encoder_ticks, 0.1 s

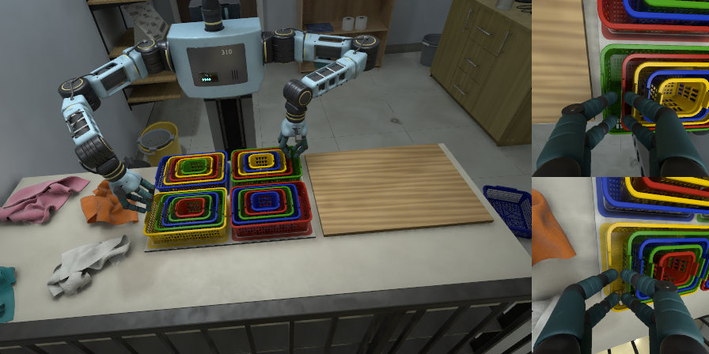R joints 82 49 -84 80 99 -80 -61, 546 -234 111, 0 29 -96, -1 96 29, 2, tips 19 -10 130, 19 8 129, -19 8 129, -19 -9 129. L joints 91 73 -97 132 -92 82 -31, 359 228 112, 0 -7 -100, 0 -100 7, 7, tips 19 12 131, 19 -12 131, -19 -12 131, -19 11 131. Torso joints 671. Base. Camera 1191 114 806, -72 2 -70, 7 100 -5
2981,2611,1087,2959,3180,1134,1348,2,19,-10,130,19,8,129,-19,8,129,-19,-9,129,3088,2880,944,3553,1006,2979,1693,7,19,12,131,19,-12,131,-19,-12,131,-19,11,131,671,0,0,2048

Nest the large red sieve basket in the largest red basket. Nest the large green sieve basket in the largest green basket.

3019,2553,1049,2980,3095,1090,1448,5,19,-11,131,19,11,131,-19,12,131,-19,-12,131,3088,2881,944,3554,1006,2979,1693,7,19,12,131,19,-12,131,-19,-12,131,-19,11,131,671,0,0,2048
